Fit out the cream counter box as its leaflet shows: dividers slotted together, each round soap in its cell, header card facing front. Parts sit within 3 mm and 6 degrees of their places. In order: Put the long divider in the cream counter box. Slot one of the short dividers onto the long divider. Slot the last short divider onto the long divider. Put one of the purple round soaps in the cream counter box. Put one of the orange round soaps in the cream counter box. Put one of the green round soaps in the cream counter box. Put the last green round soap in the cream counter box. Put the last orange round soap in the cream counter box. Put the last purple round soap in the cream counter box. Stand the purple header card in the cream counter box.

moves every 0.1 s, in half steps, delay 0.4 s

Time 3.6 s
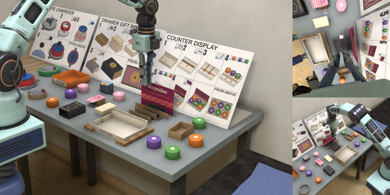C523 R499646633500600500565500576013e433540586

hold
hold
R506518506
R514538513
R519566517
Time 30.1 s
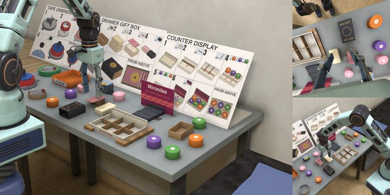C523 R444662647500600499426500567064e417533587

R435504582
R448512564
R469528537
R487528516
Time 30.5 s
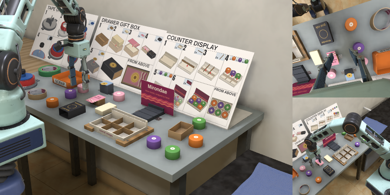C523 R429662666500600499426500567064e410541596

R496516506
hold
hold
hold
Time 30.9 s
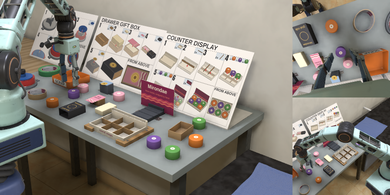C523 R418665679500600499426501567064e405552604

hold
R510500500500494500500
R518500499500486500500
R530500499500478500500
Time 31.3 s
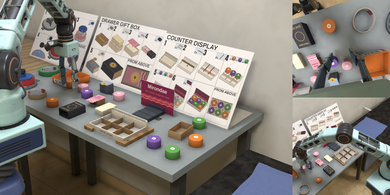C523 R417667680500600500426500567064e405553605

R538498499500472500500
R542500500500468500500
R544500498500466500500
R544500498500466500500
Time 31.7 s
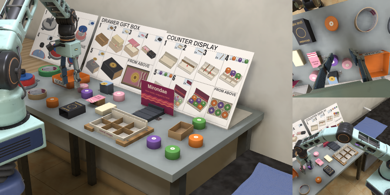C523 R420667680500600500421500561064e406553605

R542498500500468500500
R532500499500476498500
R522500499500482498500
R510500500
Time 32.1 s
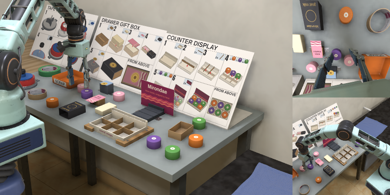C523 R429667680500600500409500541064e413554604

R504500500
hold
hold
R500510500
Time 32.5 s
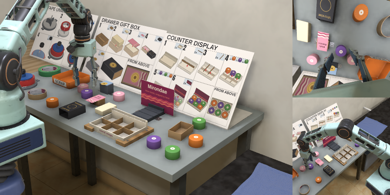C523 R435666679500600500403500524064e417555604

R500522502
R500530502
R500530500
R500520500
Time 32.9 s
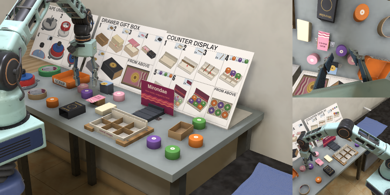C523 R435667679500600500403500524064e418555604

R500512500
hold
hold
R500500500500500500474
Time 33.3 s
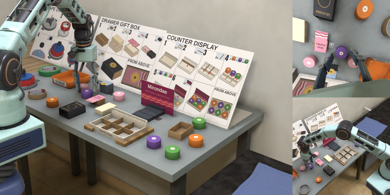C523 R435673679500600500403500525064e418558605

hold
hold
hold
hold
hold
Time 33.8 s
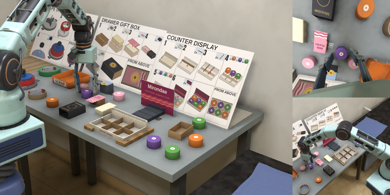C523 R435674680500600500403500525064e418559605

hold
hold
R500480500
R502458498
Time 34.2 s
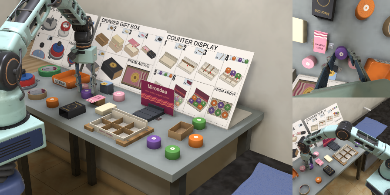C523 R435674680500600500403500525047e418559606

R506436488500502500500
R515430473500504502500
R532446449500510502500
R545474428498514500500
R553492414498516500500
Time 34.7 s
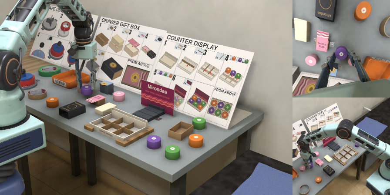C523 R436668679500600500403500525047e418556604

R553498410498518500500
R556500408500518500500
R555500412498518502500
R555498410498518502500
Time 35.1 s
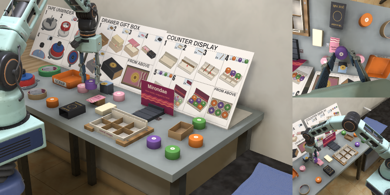C523 R443658667500600500405500532047e420544596

R555500410498518500500
R553500410498518500500
R553500410498518500500
R556500408498518500500
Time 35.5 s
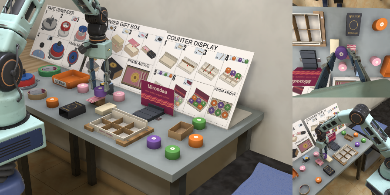C523 R455658647500600500411499545047e424534585

R553500412500518500500
R553502414498516500500
R547506424498514500500
R530516451498510500500
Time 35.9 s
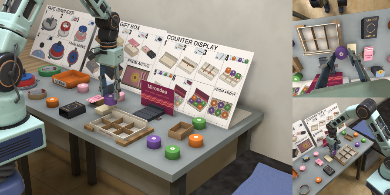C523 R466658627500600500418500557047e428528576

R515526475
R504520492500502500500
R502508498
R500500500
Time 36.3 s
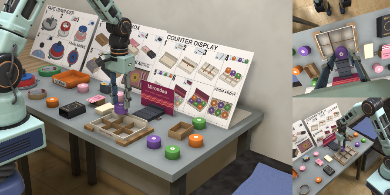C523 R476659610499600500425500566047e432525568

hold
hold
hold
R500510500
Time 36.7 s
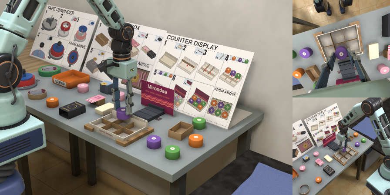C523 R478663608499600500426499567047e435527568

R498522500
R498534500
R500540500
R500534500
R500524500500498498500
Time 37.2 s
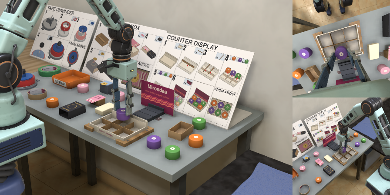C523 R477664608499600500426499567047e435527568

R500514500
R500508500500500500510
R500504500500500500508
R500502500500500500500
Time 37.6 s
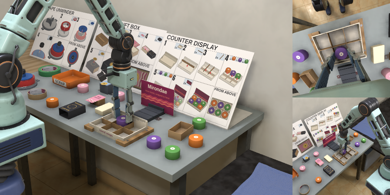C523 R477671608499600500426500567047e438531572

hold
hold
hold
R500478500
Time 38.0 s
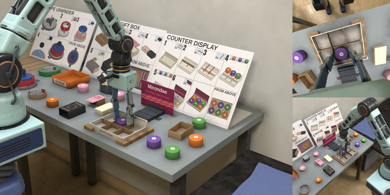C523 R477673608500600500425500567055e439532573

R496458502500502500508
R477448513500506500500
R455452528500508500500
R430468543500514500500
R412488553500518500500
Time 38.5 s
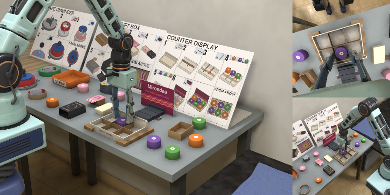C523 R477670608500600500426500567055e438531572

R406500558500518502500
R406502558500518502500
R406500558500520500500
R406500558500520500500
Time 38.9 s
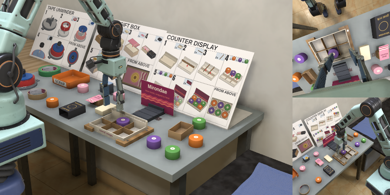C523 R466661615500600500432500573063e429525571

R406500558500520502500
R406500558502520502500
R406500558502518500500
R406500556500518500500e441514528
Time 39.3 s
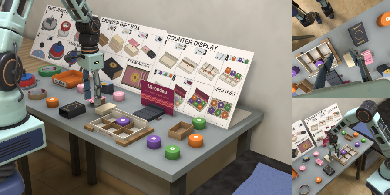C523 R445661628501600500443501582063e418525577

R404500560502520502500
R406500558502520500500
R410502555500518500500
R420508549502516500500
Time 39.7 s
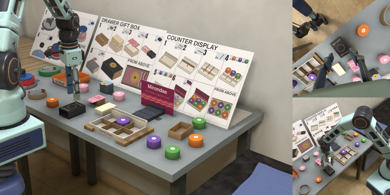C523 R425662641500600499455501589063e407527583

R447520534502510502500
R473530517502504502500
R492522506
hold
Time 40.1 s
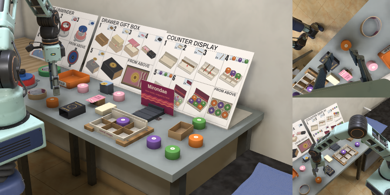C523 R406662653501600499469501595063e394532589

R500500498500500500500
hold
hold
R504512498
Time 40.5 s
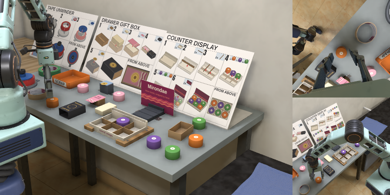C523 R400667657500600500472500596063e390536593

R506522498
R504528498
R502528500
R500522500
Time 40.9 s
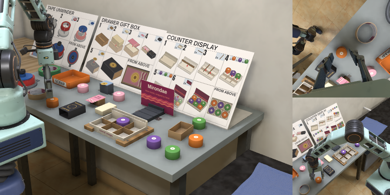C523 R400667657500600500472500596063e390536593

R500512500
R500504500
hold
hold
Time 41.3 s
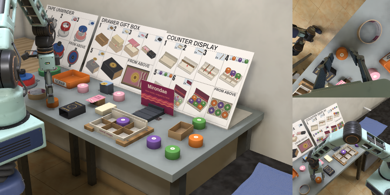C523 R401673656500600500472500596063e391539595

R500500500500500500474
hold
hold
hold
hold
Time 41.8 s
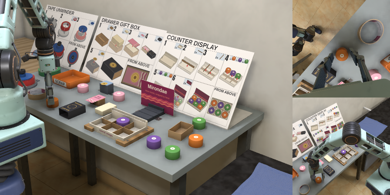C523 R401674656500600500472500596063e391540596

hold
hold
hold
R500478500
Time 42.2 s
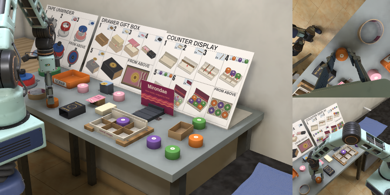C523 R401674656500600500472500596048e391540596

R502456498
R514434493
R531430481
R557448466
R578474453
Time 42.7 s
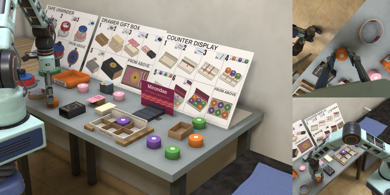C523 R401672656500600500472500596047e391539595

R590494447
R594498446
R594500444
R592500445
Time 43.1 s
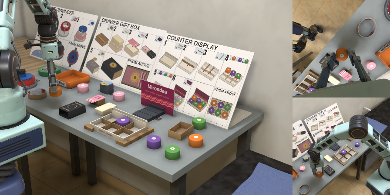C523 R408659652500600500472500596047e394530587

R594500446
R594500444
R592500443
R592500445
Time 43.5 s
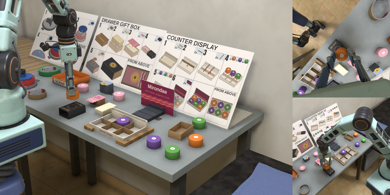C523 R427658640500600500472500596047e404526582

R590500447
R578504453
R553518468
R527528485
